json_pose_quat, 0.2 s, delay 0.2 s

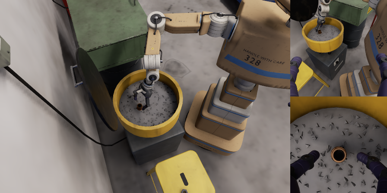R 415 -540 837, 36 -21 -91, -51 -86 0, 65, tips 0 -42 146, 0 40 147. L 299 68 1208, -13 -85 -52, -99 13 4, 126, tips 0 75 146, 0 -74 147. Camera 835 -267 1797, -43 -24 -87, -41 91 -5
{"right": {"position": [0.415, -0.540, 0.837], "rotation": [0.055, 0.942, -0.259, 0.204], "gripper": 0.065, "thumb": [0.000, -0.042, 0.146], "index": [0.000, 0.040, 0.147]}, "left": {"position": [0.299, 0.068, 1.208], "rotation": [0.379, 0.582, -0.647, 0.313], "gripper": 0.126, "thumb": [0.000, 0.075, 0.146], "index": [0.000, -0.074, 0.147]}}

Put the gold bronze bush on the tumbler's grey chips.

{"right": {"position": [0.420, -0.543, 0.912], "rotation": [0.055, 0.943, -0.259, 0.203], "gripper": 0.075, "thumb": [0.000, -0.046, 0.146], "index": [0.000, 0.046, 0.147]}, "left": {"rotation": [0.379, 0.582, -0.647, 0.314]}}
